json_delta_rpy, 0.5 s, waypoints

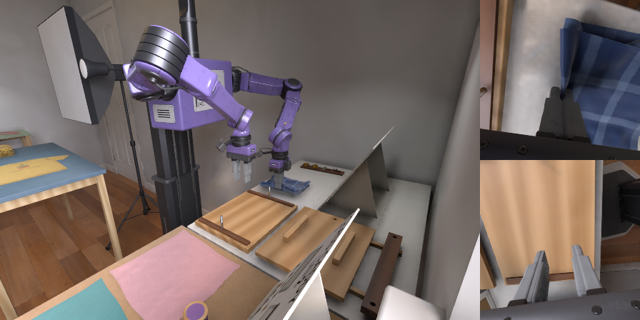R 321 -95 917, 0 0 -100, -100 7 0, 32. L 379 108 816, -1 0 -100, 8 100 0, 4. Base. Camera 721 -742 1239, -50 80 -32, 85 52 -3

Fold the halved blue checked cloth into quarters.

{"left": {"position": {"x": -1.1, "y": -14.4, "z": -10.4}, "rotation": {"roll": -0.2, "pitch": -0.1, "yaw": 0.0}}}
